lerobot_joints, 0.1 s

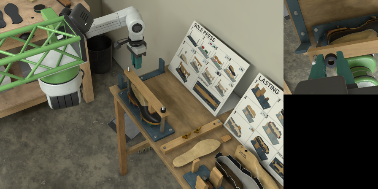R joints -77 81 78 98 -82 -103 -19, 746 220 221, 1 0 -100, 0 -100 0, 23. Torso joints 424. Base. Camera 112 -933 1302, 36 62 -70, 87 -50 0
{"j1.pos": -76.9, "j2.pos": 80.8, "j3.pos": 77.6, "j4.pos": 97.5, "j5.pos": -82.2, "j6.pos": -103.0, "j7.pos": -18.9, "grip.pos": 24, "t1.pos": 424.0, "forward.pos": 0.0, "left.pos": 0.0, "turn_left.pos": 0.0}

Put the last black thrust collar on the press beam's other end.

{"j1.pos": -80.8, "j2.pos": 81.1, "j3.pos": 75.9, "j4.pos": 96.7, "j5.pos": -82.5, "j6.pos": -104.7, "j7.pos": -14.1, "grip.pos": 13, "t1.pos": 423.6, "forward.pos": 0.0, "left.pos": 0.0, "turn_left.pos": 0.0}
